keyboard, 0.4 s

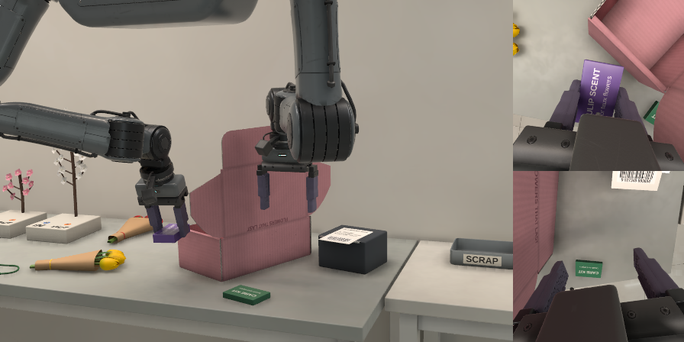R 56 316 1415, 0 100 0, 92 0 -39, 94. L -195 369 1445, 12 95 28, 96 -3 -29, 49. Base. Camera 486, -1 17 99, 100 3 0

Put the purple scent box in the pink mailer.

L> d67 r22 w59 e20 j1 x2
